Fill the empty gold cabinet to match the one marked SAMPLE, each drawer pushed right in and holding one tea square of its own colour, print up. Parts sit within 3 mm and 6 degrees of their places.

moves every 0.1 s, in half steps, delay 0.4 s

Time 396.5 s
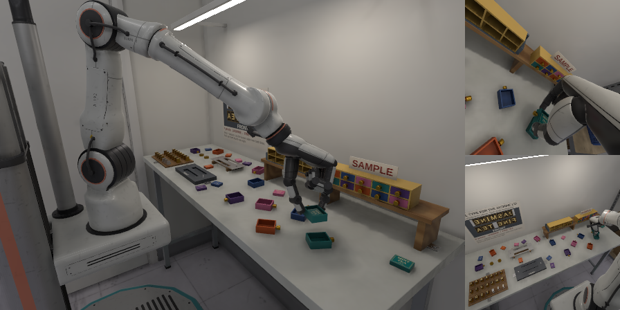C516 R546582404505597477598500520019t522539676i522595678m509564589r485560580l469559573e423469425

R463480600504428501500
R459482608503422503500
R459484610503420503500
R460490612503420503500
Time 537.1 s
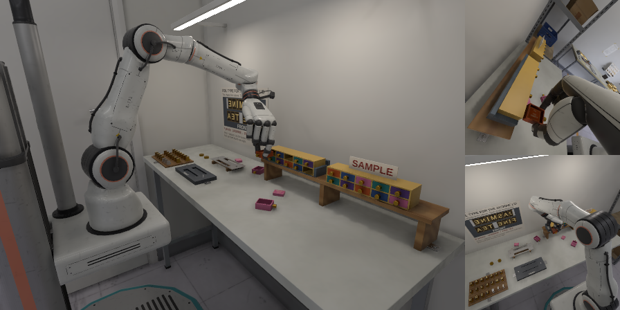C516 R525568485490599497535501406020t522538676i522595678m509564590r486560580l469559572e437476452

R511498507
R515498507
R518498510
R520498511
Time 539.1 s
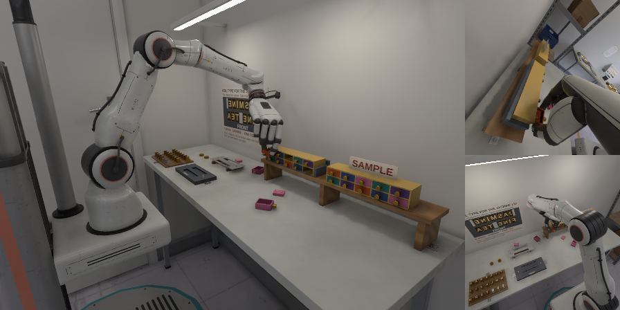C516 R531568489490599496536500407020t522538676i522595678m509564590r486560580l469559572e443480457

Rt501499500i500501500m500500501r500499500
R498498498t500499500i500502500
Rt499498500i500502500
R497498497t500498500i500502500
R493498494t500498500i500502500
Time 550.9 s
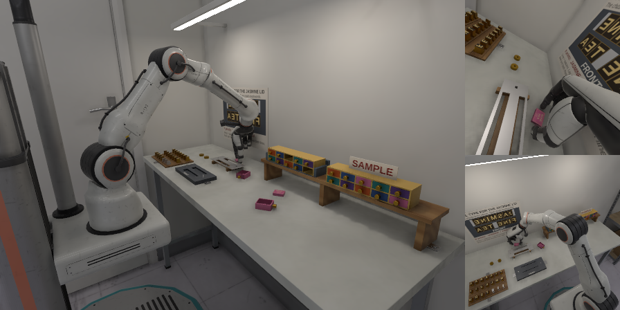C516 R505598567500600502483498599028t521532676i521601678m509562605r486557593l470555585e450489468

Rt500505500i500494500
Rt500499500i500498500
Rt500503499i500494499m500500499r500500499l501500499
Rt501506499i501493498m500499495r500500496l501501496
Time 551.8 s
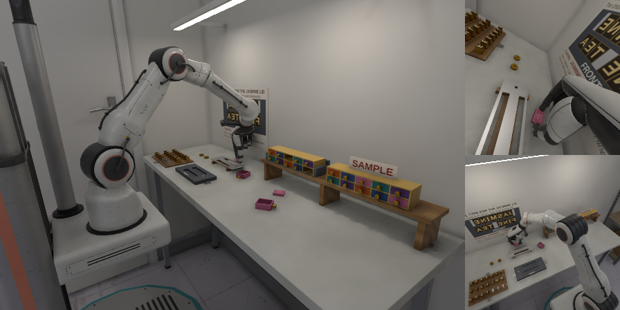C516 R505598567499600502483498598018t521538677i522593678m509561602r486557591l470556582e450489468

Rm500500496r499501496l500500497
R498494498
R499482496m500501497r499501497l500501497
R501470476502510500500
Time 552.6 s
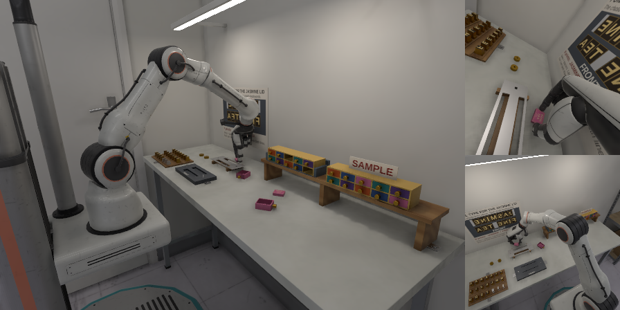C516 R505596566499600502484498599018t521538677i522594678m509562592r486558582l469558574e449488468

R515492370500552502500
R515494372498552502500
R512496376496550501500
R509500395496540501500
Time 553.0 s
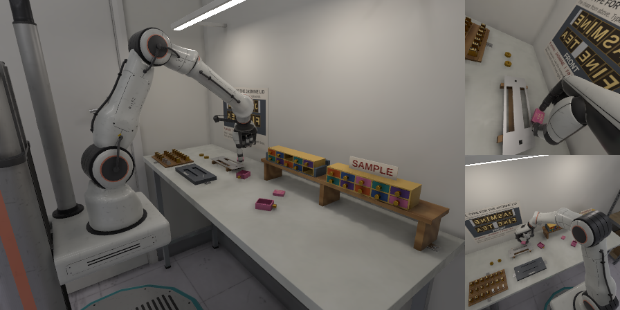C516 R507591546500600503513497599018t521539676i522594678m509563591r486559581l469558574e440478455

R508500428496528501500
R505502458496516499500
R502500484496506499500
hold
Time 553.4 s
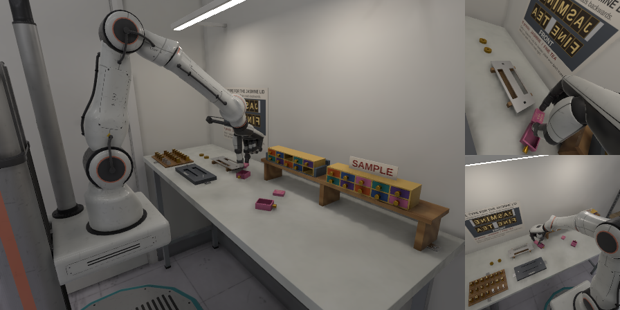C516 R510590519500600504549496587019t521539676i522594678m509564590r485561581l469559573e427470440

hold
hold
hold
R491504504498500500500
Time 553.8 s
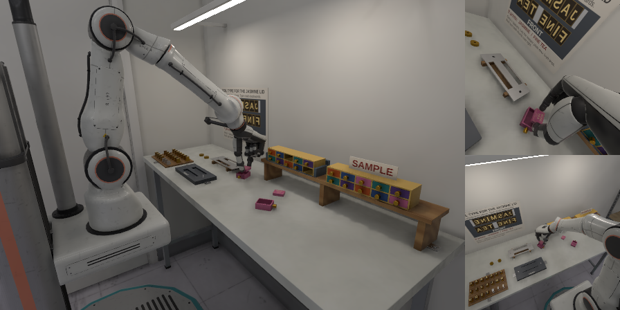C516 R511590511500600504559497581019t521539676i522594678m509564590r485561581l469559573e422469435

R486508509
R486510507
R491512502
R496510501
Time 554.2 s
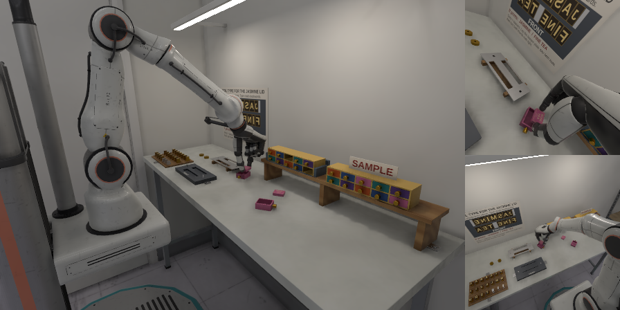C516 R511590511500600502558498581019t521539676i522594678m509564590r485561581l469559573e422469436

R500508500t501505499i500495499
R500504500t500502500i500498500
Rt500499500i500501500
Rt500499500
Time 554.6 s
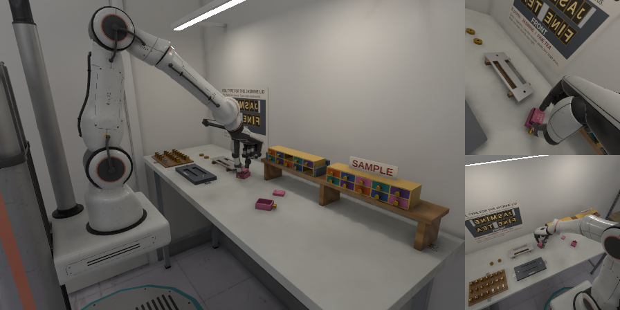C516 R508593513500600502558499581019t521539676i522594678m509564590r485561581l469559573e422469436

R500500498t500498500i500502500
Rt500497500i500502500
Rt500494500i500506500m500499502r500499502l500499502
Rt500493500m500499507r501497504l501497504
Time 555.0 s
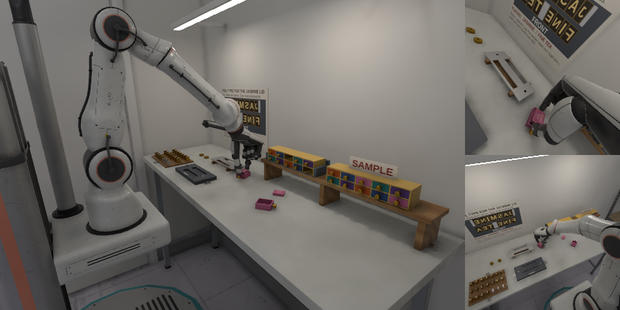C516 R508594513500600502558499581021t521538677i522595678m509564590r485561581l469559573e423469437

Rm500500508r501496506l501498508
Rt500498500m500500509r500498509
Rm500499508l500500505
Rt500501500
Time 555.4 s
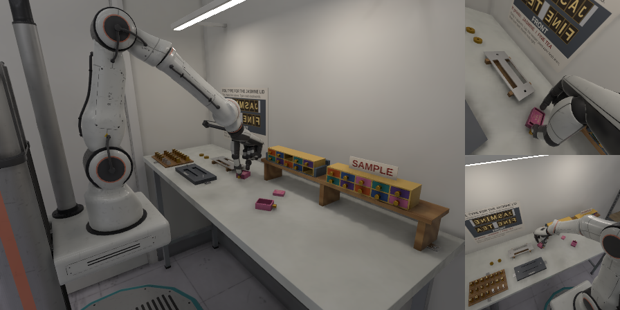C516 R509594513500600502558499581027t521533677i522599678m509563591r485560582l469558574e423469437

Rr500500503l500500502
Rm499500502l501500502
R498496500r500500502
hold
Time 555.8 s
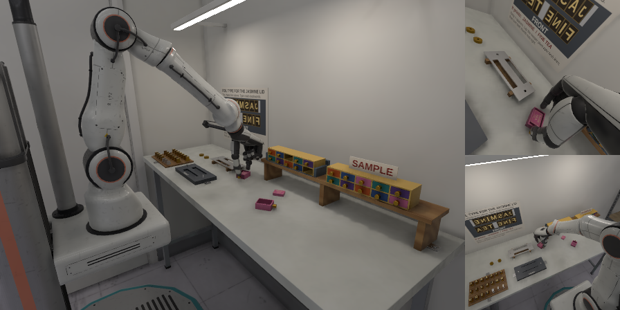C516 R509594513500600502558499581031t521530677i522602678m509562603r486557591l469556582e423469437

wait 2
R498492498500506500500
R499484496500514500500
R499482496502520502500
R499488496502522502500
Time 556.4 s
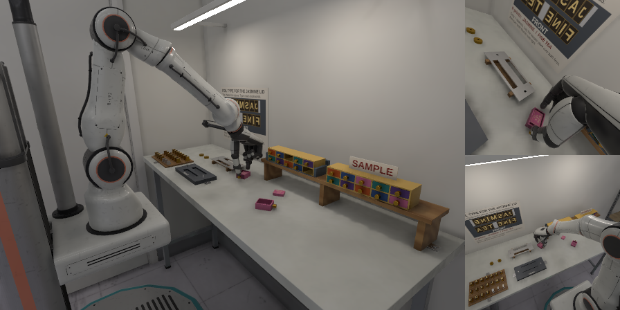C516 R508594513500600502558499581030t521531677i522602678m508562605r486557594l470556584e423469437

R497494495502524502500
R497498495502524502500
R499498496502524502500
R499498496502524500500
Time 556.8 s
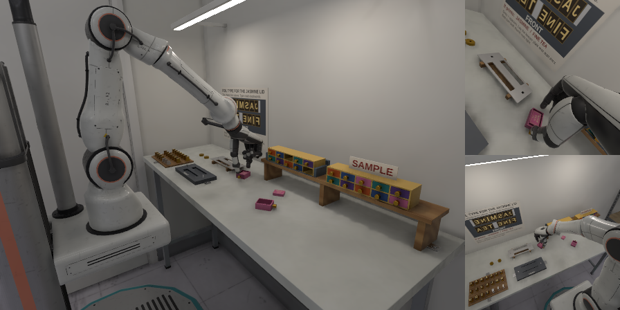C516 R508591512499600502566499575030t521531677i522602678m508562605r486557594l470556584e420469435

R497498497502524500500
R497500495502522502500
R499500496502524502500
R499500496502526500500
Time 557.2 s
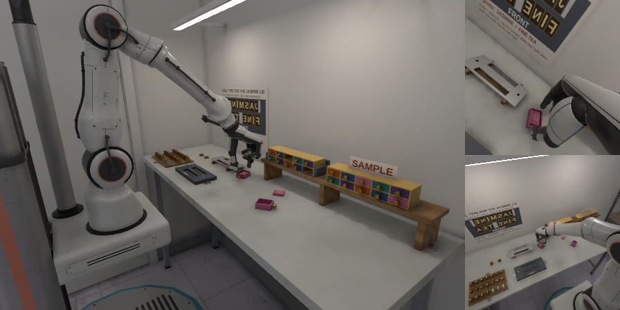C516 R508591512498600504578499562030t521531677i522602678m508562605r486557594l470556584e417468434

R497498495502528500500
R497498493504530501500
R497498493504534501500
R497500495504540501500
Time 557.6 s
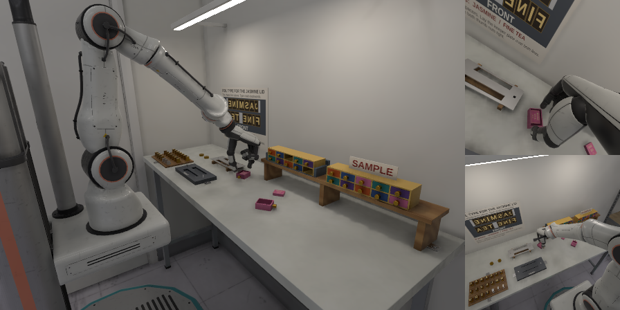C516 R507591511497600506587499549030t521531677i522602678m508562605r486557594l470556584e416468434

R495500493506552501500
R494500490508562502500
R492500490508572500500
R490502492509578498500
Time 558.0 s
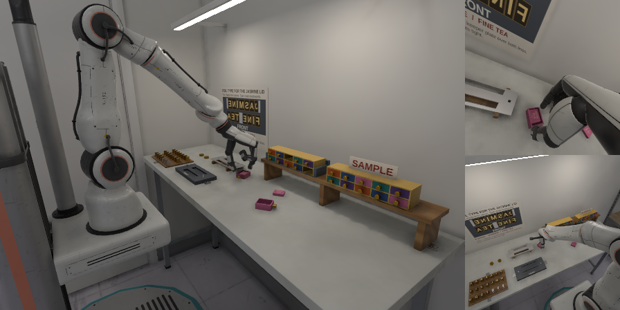C516 R507591511498599510597499525030t521531677i522602678m508562605r486557594l470556584e415468433

R490514492509570498500
R491526494504550499500
R495532497502528500500
R498530498500512502500t500502500i499498500
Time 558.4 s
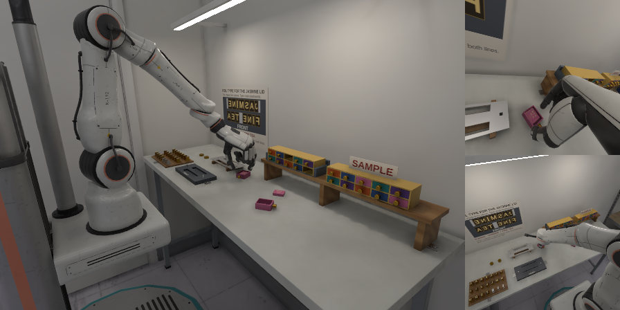C516 R506591509504599516598500480030t521531677i522602678m508562605r486557594l470556584e415468436

R498520498t500507500i499492500
Rt500512500i500487500
Rt500501500i500497500
Rt500505499i501494498m500500499r500500499l500500499
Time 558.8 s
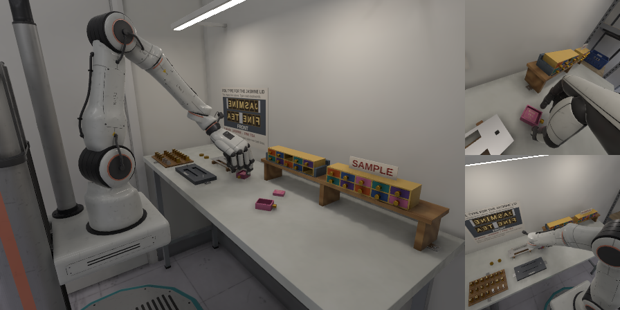C516 R505595508513598518582500443030t521531677i522602678m508562605r486557594l470556584e420470444

Rt501511497i502488496m500500495r500500496l500500496
Rt502518495i502483495l501500496
Ri502485496m500500495r500500496l501501496
Rt501517496i501484496m500500496r500500496l501501496
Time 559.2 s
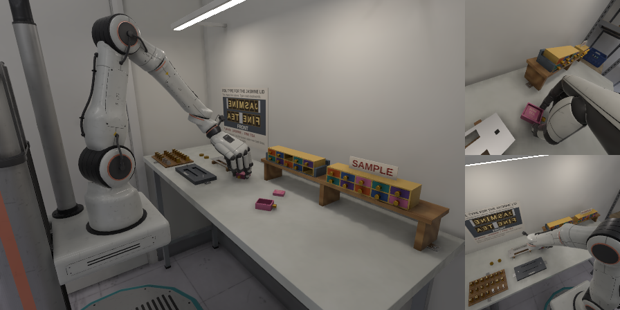C516 R505598508512598517582500442020t521537677i521596679m508562605r486557594l470556584e421470446

Ri502484496m500500496r500501496
Rm500500496r500501496l501501497
Rm500500496r500501496l500501497
R498490498m500500496r500501496l500501497
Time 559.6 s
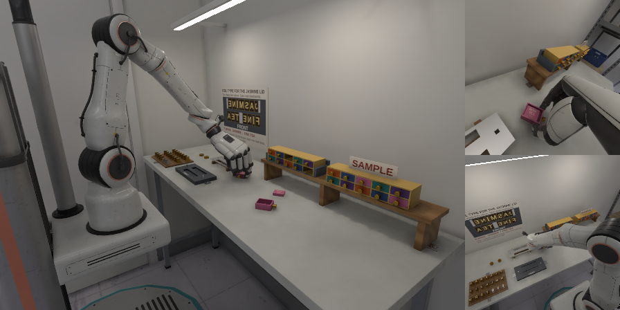C516 R505598508512598517582500442019t522538676i522594678m509562600r486557590l470556580e421470446

R499476496m500500496r500501496l500501497
R505456479500504500500t502516496m500501496l500501497
R510440457502510500500r499502498
R517430432502516500500
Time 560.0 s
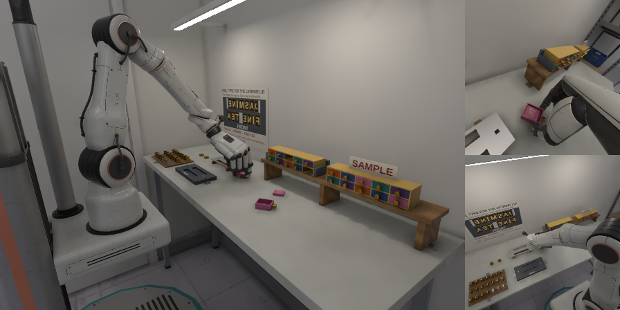C516 R505598508512598517582500442019t521538676i522594678m509562595r486558585l470558576e421470446

R526428412500520500500
R539430402500522500500m500501499r500502499
R549432402500524500500
R558446408498526498500
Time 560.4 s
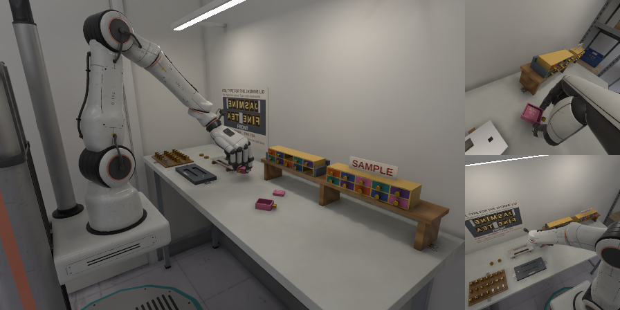C516 R506589504513598517580500439019t522538676i522594678m509563590r486559581l469559573e417469440

R563466412498526498500
R569484423498524500500
R571494438498522498500
R562500463497516497500
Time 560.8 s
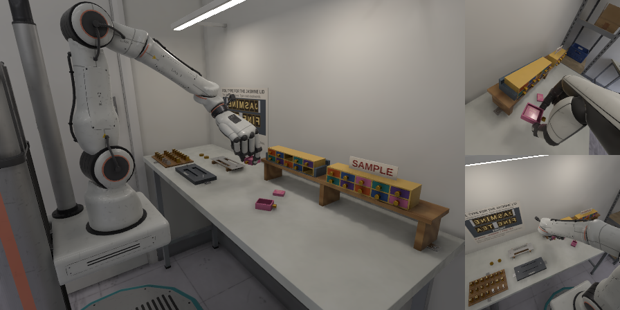C516 R514573483515597517569502428020t522538676i522594678m509564589r486561580l469559572e410468429

R547500484497510497500
R527500498
hold
hold
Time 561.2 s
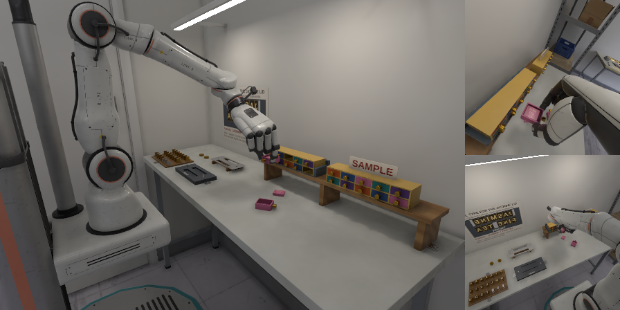C516 R528569467517597514555502417020t522538676i522594678m509564589r486561579l469559572e414468431

hold
hold
hold
hold
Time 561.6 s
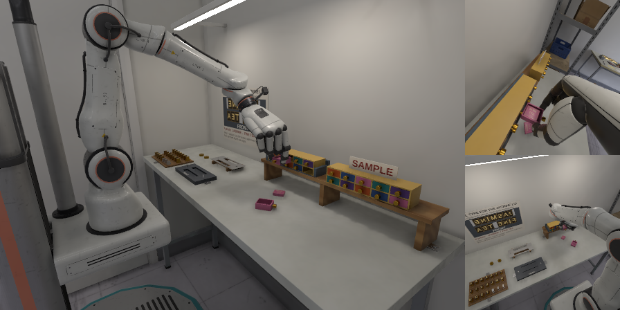C516 R535569465519597512552501414020t522538676i522594678m509564589r486561579l469559572e419468434

hold
R502498502
R507496506502500500500
R511496507
R513498507
R516500510
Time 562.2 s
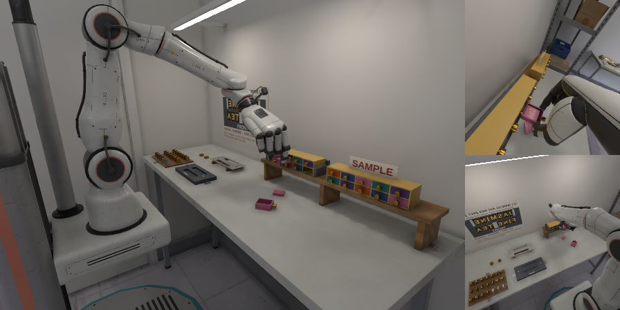C516 R535569465519597512552500414020t522538676i522594678m509564589r486561579l469559572e419468434

R520500513
R516498510
R509498506
R504498501
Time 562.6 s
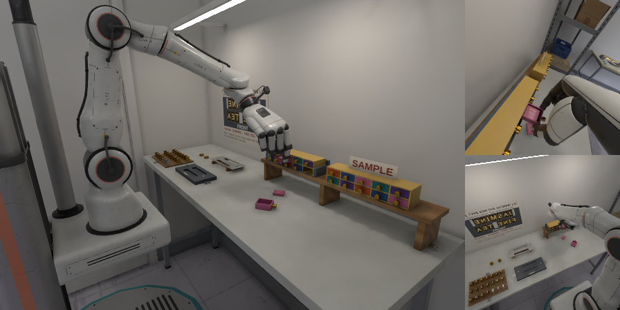C516 R537568467519597513552501414020t522538676i522594678m509564589r486561579l469559572e421469435

R502498500
hold
hold
Rt502513497i501488497
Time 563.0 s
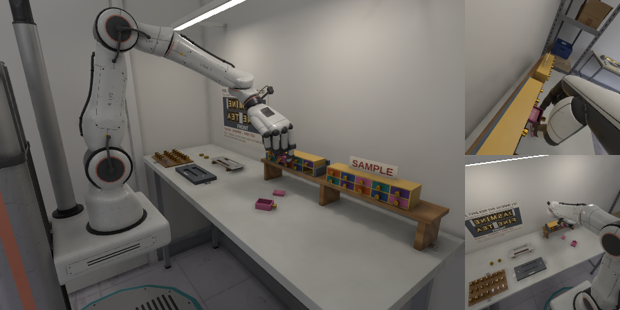C516 R541569469519597513552501414020t522538676i522594678m509564589r486561579l469559572e424469437

Rt500504499i500496499
Rt500499500i500501500
Rt500499500
R497498497t500498500i501502500
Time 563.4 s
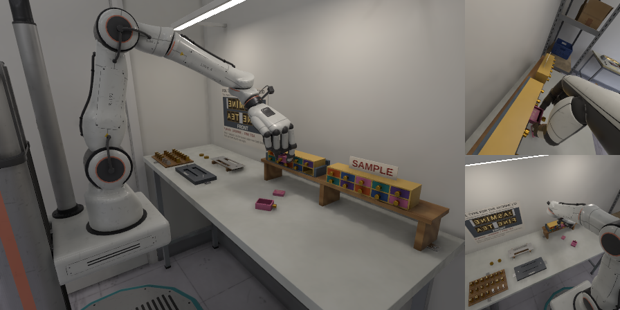C516 R541569469519597513552501414020t522538676i522594678m509564589r486561579l469559572e424470437

R495498497t500498500i500502500
R490498492t500497500i500503500
R480498487t500498500i500502500m500500501r500500501l500500501
R469498481t500498500m500499507r500499502l500499502
R464500478i500501500m500499508r500497509l501497508
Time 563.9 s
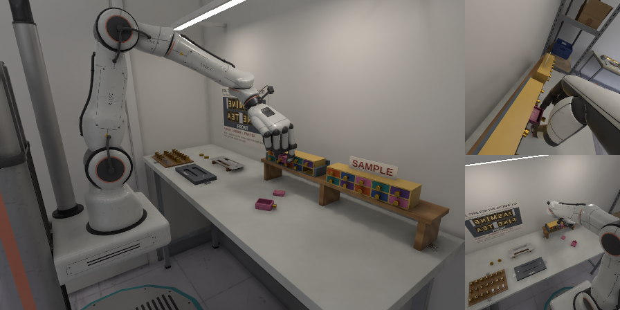C516 R541569469519597513552501414023t522536676i522597678m509564589r486561579l469559572e424469437

R473500486500498500500m500500508r500498505l501498505
R484500498500494500500i499501500m500500508r500496506l501497505
R484504515498486502500m500500503r500497505l501498504
R481506529498480500500m500500503
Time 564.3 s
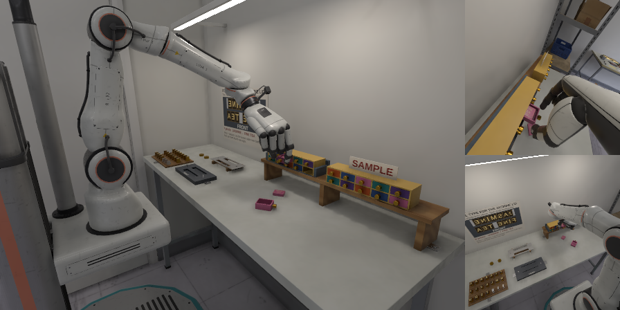C516 R537569467519597513552501414027t522534676i522599678m509564591r486561581l469559573e420469435

R483506531500480500500m500500503r500500503
R486504524500484500500r500501502l500501502
R497500514500490500500m500500503
R506498508m500499502r500501502l500501502
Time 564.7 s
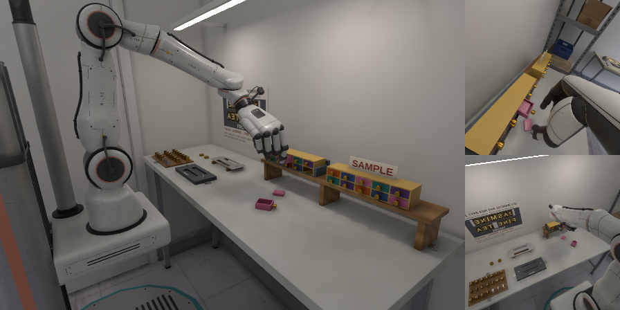C516 R532569466518597514557501417027t522533676i521601678m509563601r486556589l470555580e416468432

R516496510
R522494513
R524496514
R524498514
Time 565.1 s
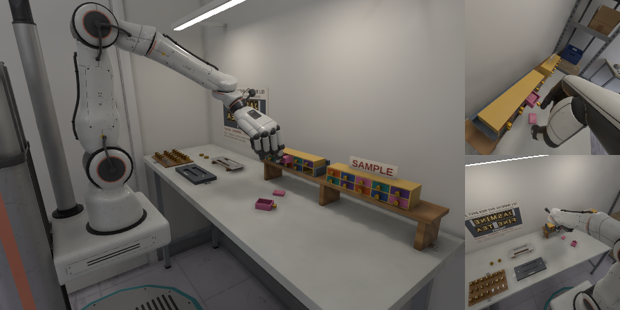C516 R530570472517597515566500425027t522533676i521601678m509562604r486556592l470555583e414468431

R518498510
R511498507
R505500503
hold
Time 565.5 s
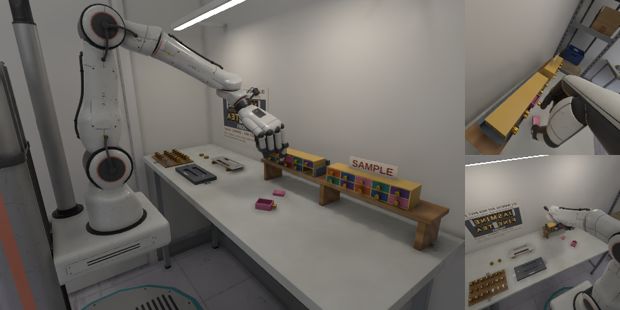C516 R534569474517597515566500425027t522533676i521601678m509561605r486557594l470556584e418468434

R500498500
R500498500i501499500
R500498500t500499500i501500500
R491498494
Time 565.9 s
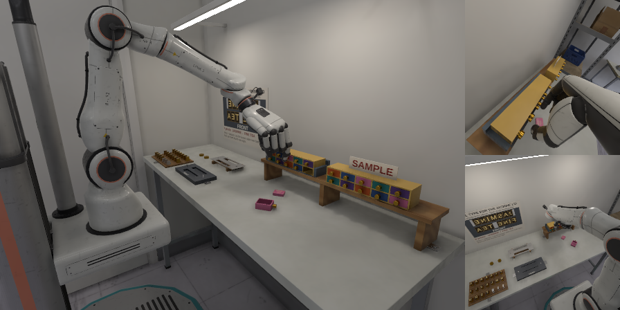C516 R537570476517597515566500425027t522533676i521601678m509561605r486557594l470556584e420469436

R485500486502496498500
R483502474503486495500
R490504465506476493500
R498520463508470492500
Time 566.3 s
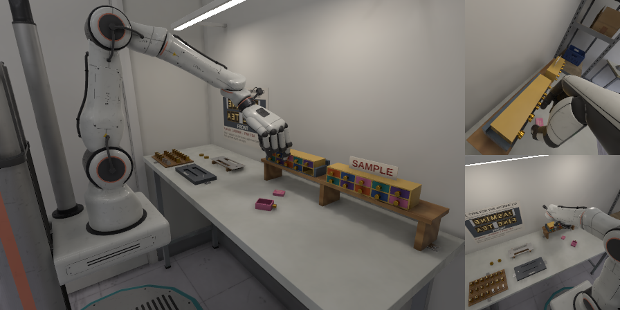C516 R537569476517597515566500425027t522533676i521601678m509561605r486557594l470556584e420469435

R508542463510466492500
R511564468510468492500
R511578470508470492500
R509572477506478493500
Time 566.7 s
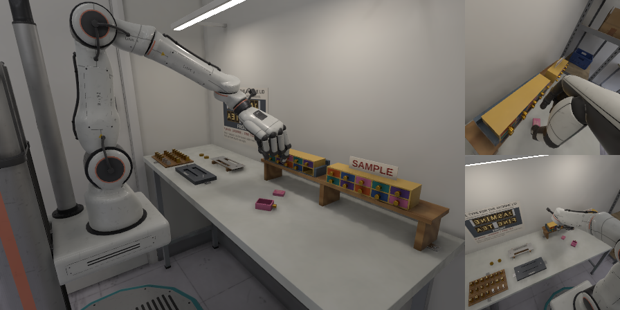C516 R534570472518596519573500432028t522532676i522601678m509561605r486557594l470556584e413468430

R506556483505484495500
R500530490
hold
hold
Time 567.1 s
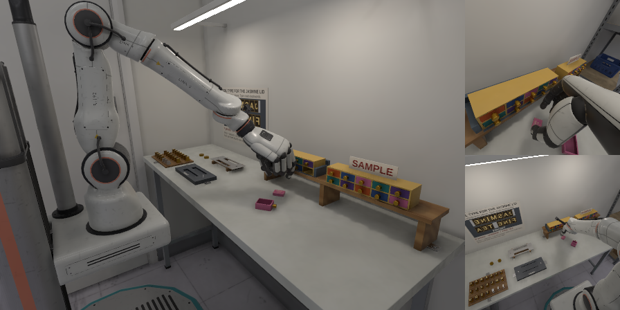C516 R537585465516594531589500454028t522532676i522601678m509561605r486557594l470556584e413468429

hold
R500508502
R497518503
R497526503
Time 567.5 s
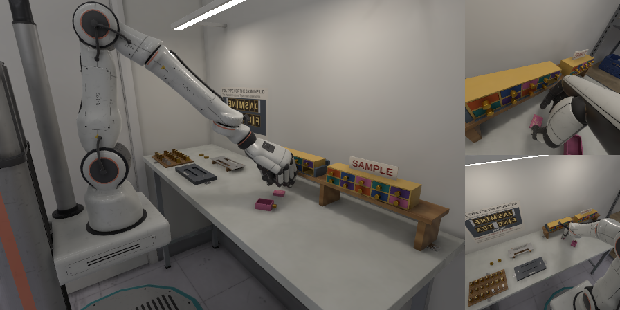C516 R537591463516593534591499459028t522532676i522601678m509561605r486557594l470556584e417468430

R500526502
R500522502502500500500
R500512500
R498506500
